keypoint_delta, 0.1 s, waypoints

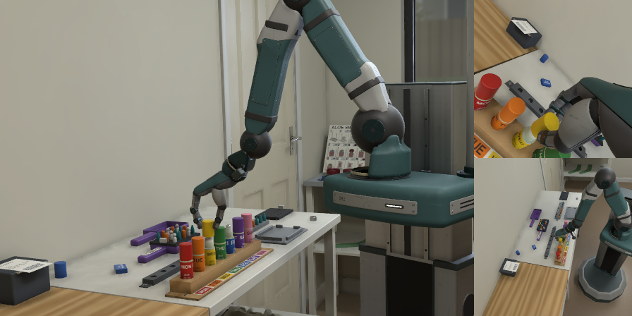R -84 351 1542, -6 100 3, -92 -7 38, 21, tips 15 28 124, 22 65 126, 4 64 125. Base. Camera 487, 0 12 99, 100 4 0

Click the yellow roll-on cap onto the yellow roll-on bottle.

R500528500485498507514500495t505532488i498475491m501489496 B500500499
